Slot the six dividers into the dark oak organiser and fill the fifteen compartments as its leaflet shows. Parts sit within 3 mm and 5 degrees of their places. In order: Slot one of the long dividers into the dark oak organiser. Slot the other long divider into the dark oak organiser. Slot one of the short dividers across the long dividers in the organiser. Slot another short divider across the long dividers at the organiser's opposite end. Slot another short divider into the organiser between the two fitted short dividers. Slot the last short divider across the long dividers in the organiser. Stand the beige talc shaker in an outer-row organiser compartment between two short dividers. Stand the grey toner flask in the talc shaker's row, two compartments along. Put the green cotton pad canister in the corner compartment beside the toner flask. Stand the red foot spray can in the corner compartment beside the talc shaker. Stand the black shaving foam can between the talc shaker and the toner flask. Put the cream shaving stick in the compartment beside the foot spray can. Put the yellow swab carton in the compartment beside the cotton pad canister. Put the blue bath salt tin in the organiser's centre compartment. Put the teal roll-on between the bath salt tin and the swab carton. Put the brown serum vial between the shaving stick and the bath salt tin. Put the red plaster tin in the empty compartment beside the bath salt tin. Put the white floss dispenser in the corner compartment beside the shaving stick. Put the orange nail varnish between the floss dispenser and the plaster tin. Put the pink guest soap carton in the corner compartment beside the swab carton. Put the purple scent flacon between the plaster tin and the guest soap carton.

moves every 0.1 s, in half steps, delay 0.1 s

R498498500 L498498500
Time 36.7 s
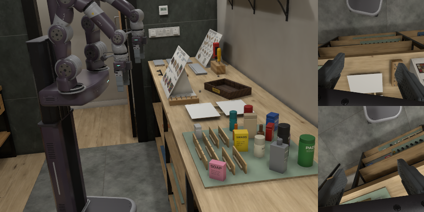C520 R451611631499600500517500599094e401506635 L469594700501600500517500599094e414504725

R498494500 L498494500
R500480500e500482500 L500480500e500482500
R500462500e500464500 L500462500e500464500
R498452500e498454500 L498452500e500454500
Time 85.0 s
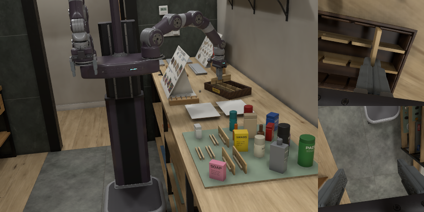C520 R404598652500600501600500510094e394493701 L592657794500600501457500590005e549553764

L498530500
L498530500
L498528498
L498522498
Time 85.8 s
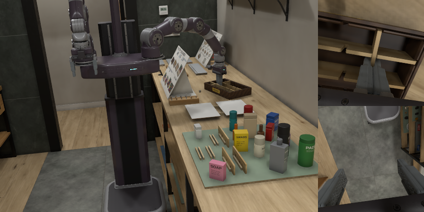C520 R403598652500600501600500510094e394493701 L592666794500600501457499590005e550561765

hold
hold
L498500498500500500521
hold
hold
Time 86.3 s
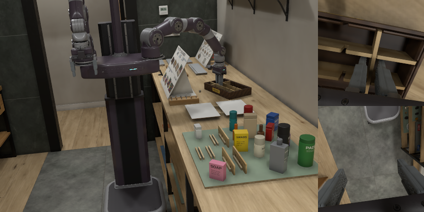C520 R404598652500600501600500510094e394493701 L591666794500600500457500590026e550561765

hold
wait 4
L499498496
hold
L497496496
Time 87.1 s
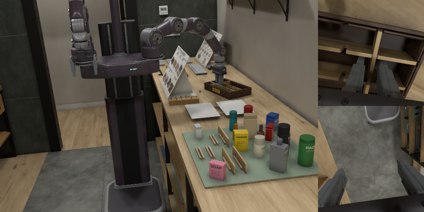C520 R404598652500600501600500510094e394493701 L592666794500600501457500590026e550561765

hold
hold
L500474498
L499448494
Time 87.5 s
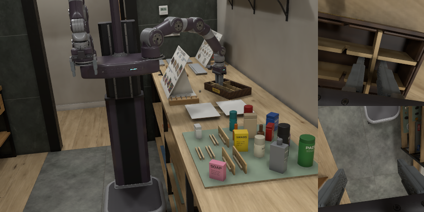C520 R404598652500600501600500510094e394493701 L591664794500600501457500590026e550559765

L496436480
L492438459
L487452433
L485466413
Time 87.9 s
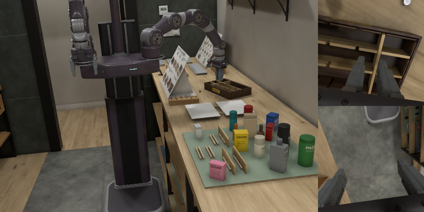C520 R403598652500600501600500510094e394493701 L590652786501600501457500590026e549545760

L483482401
L483490399
L483492399
L482492397
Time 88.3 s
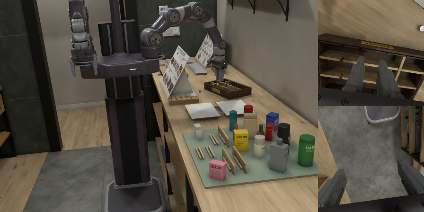C520 R404598652500600501600500510094e394493701 L587650766501600501457499590026e549536749

L482494397
L483496399
L484502405
L486510417
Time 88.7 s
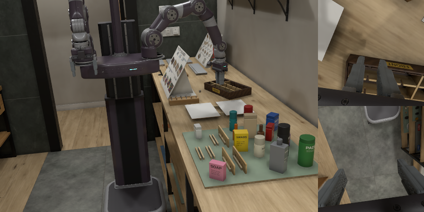C520 R404598652500600501600500510094e394493701 L584649745501600501457499590026e550532736

L489520441
L493524465
L497518482
L497506494
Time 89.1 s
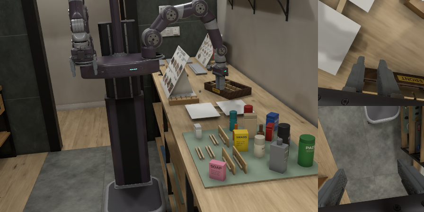C520 R404598652500600501600500510094e394493701 L583654736500600501457500590026e552534731

hold
hold
hold
hold
B507500500
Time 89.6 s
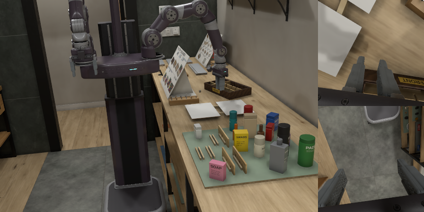C520 R404598652500600501600500510094e394493701 L583654736500600500457500590026e552534731

B520500500
B534500501
B546500501
B556500501
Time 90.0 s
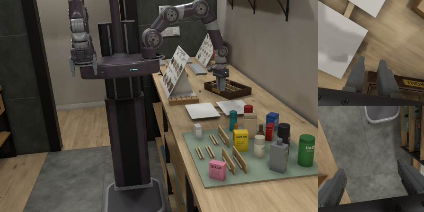C520 R405598643500600500600500510094e395493687 L584654727500600500457500590026e553534718

B561500501
B562499502
B558499501
B552500501
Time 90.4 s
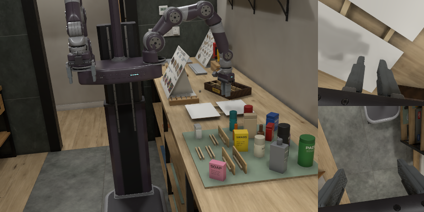C520 R408598616500600501599500510094e398493662 L586654701500600501456500590026e556534693

B542500501
B531500501
B516500500
hold
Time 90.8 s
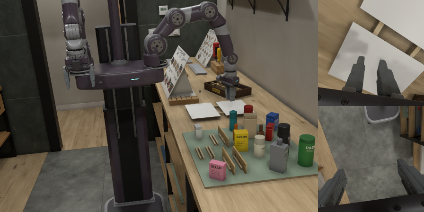C520 R409598599500600501599500510094e399493649 L588654684500600501456499590026e557534680

hold
hold
hold
hold
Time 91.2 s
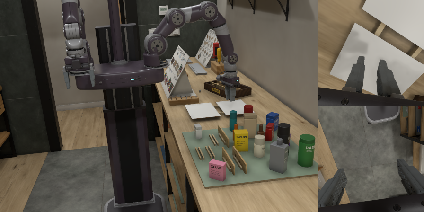C520 R409598601500600501599500510094e399493649 L588654686500600500456500590026e557534680

hold
hold
hold
hold
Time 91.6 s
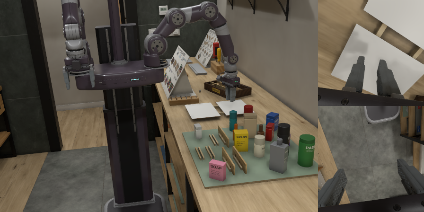C520 R409598600500600501599500510094e399493648 L588654685500600500456500590026e557534680

hold
L494476481500506500500
L492456459500512500500
L489450427502524498500
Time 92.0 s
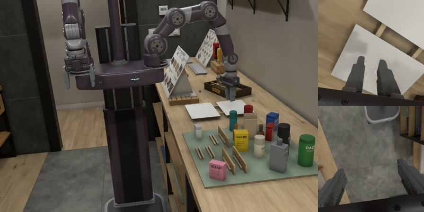C520 R409598600500600501599500510094e399493649 L588651683500600500459500591026e555530677

L483454397502534498500
L480458382500542498500
L479462378500548498500
L479466376500552498500
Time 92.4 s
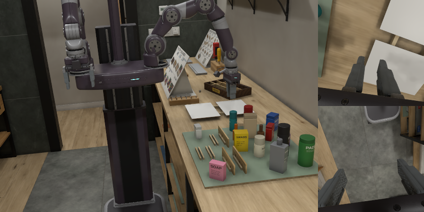C520 R409598600500600501599500510094e399493649 L584642661503600501484499599026e549522661

L479466376498552498500
L479470376497554496500
L479474374497558496500
L478478372498560498500
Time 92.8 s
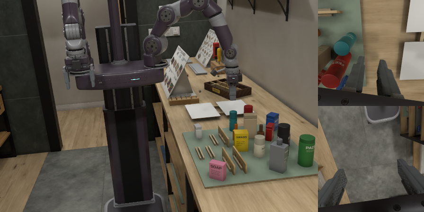C520 R409598600500600501599500510094e399493649 L581635635505600500522498597026e543519646

L478482370496560499500
L478486370495560497500
L478490372495560497500
L478500372496558499500
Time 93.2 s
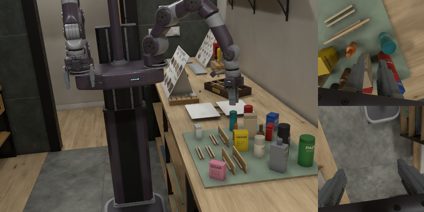C520 R409598600500600501599500510094e399493649 L577632607507600497562498579026e538521633

L478512372496558499500
L478518372493558497500
L478520370494554499500
L478522372494550499500
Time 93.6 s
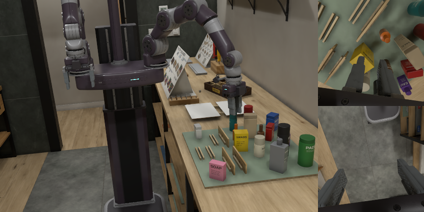C520 R409598600500600501599500510094e399493649 L572635580505600493588499547026e535531619

L479524376494548499500
L480528390494540499500
L483534408496532499500
L489538439496522499500
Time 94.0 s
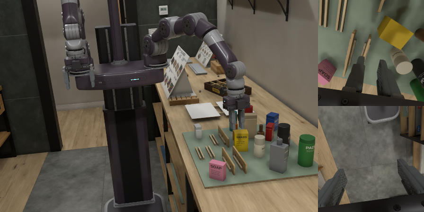C520 R409598599500600501599500510094e399493649 L568641555503599490599499517026e533547607

L492534465496512499500
L495520485
hold
hold
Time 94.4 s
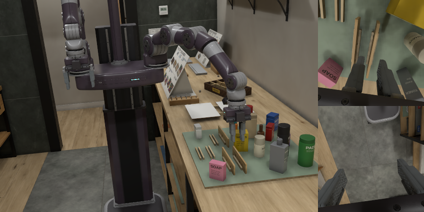C520 R409598600500600501599500510094e399493649 L567647548502599488600499509026e533554605

hold
hold
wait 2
L499498504
hold
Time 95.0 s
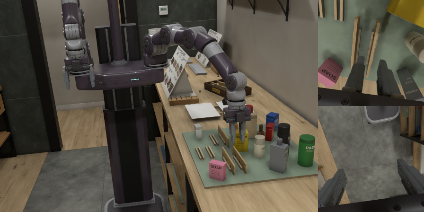C520 R409598600500600501599500510094e399493649 L567647548502599488600499509026e533554605

hold
hold
L500510502
L500522502
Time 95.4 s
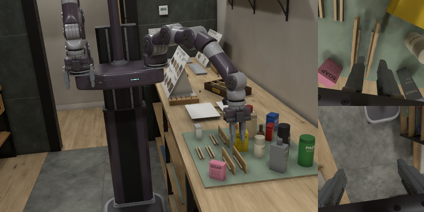C520 R409598600500600501599500510094e399493649 L567648549502599488600499509026e533555605

L501534504
L501542504
L501544504
L500540502500500500500
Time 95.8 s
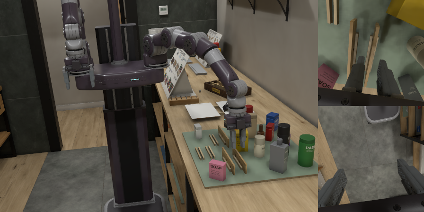C520 R409598600500600501599500510094e399493649 L568657549502599488600499509026e534562604

L498534502
L498528502
L498520500
L498514500
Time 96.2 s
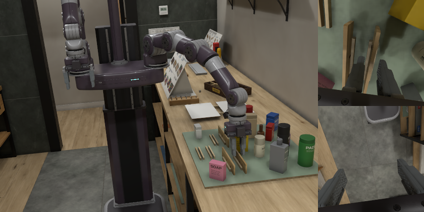C520 R409598600500600501599500510094e399493649 L568664549502599488600499509026e535568604

hold
L496500503
hold
L498498502
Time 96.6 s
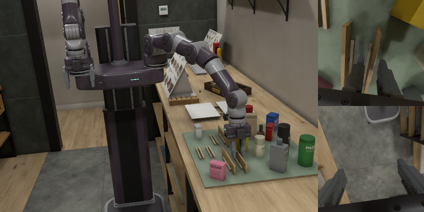C520 R409598600500600501599500510094e399493649 L568665549502599488600499509026e535569604

hold
L498498502500500500474
hold
hold
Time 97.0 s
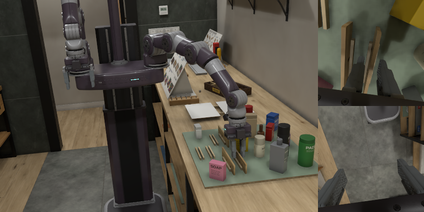C520 R409598600500600501599500510094e399493649 L568665549502599488600499509005e535569604

hold
hold
hold
L498466502
L499432504
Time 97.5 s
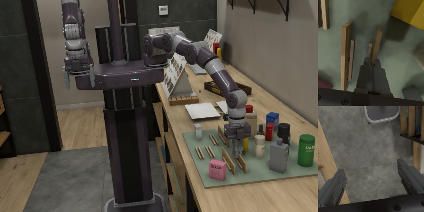C520 R409598599500600501599500510094e399493649 L568663549502599488600499509005e535567604

L501398514500498500500
L503384528500494502500
L505386536500492502500
L506402544502492502500
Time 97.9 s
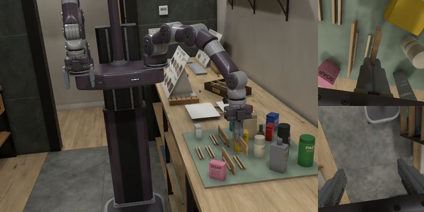C520 R409598600500600501599500510094e399493649 L569641553502599487599499513005e534546608

L510432567502488502500
L515454595502480500500
L519470616502474500500
L524472630502472500500
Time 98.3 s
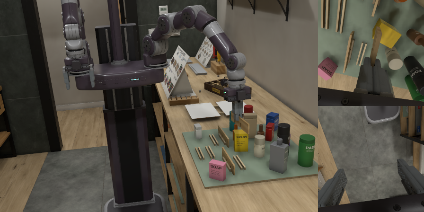C520 R409598599500600501599500510094e399493649 L572631571504599487597499526005e535530619

L523474634502470502500
L523474634502466502500
L523474634502464500500
L523476634502464500500
